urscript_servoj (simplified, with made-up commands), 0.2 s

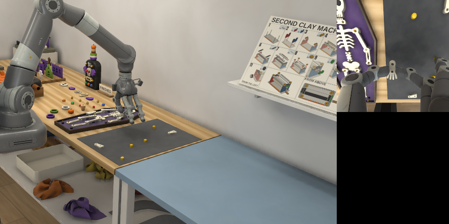R joints -37 25 -36 109 1 61 56, 560 56 83, 0 0 -100, 15 -99 0, 13, tips 0 -20 159, 30 111 167, 0 16 160, -30 111 167. Torso joints 646. Base. Camera -275 -1666 786, 50 80 -34, 86 -51 7
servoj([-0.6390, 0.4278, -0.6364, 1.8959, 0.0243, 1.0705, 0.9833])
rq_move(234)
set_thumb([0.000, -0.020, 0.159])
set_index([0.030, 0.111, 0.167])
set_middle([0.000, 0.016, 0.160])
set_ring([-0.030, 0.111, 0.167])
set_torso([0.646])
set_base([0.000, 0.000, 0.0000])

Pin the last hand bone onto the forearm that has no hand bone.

servoj([-0.7519, 0.3918, -0.6266, 1.9572, 0.0166, 1.0353, 1.1119])
rq_move(255)
set_thumb([0.000, -0.017, 0.157])
set_index([0.030, 0.112, 0.167])
set_middle([0.000, 0.012, 0.159])
set_ring([-0.030, 0.111, 0.168])
set_base([0.000, 0.000, -0.0002])
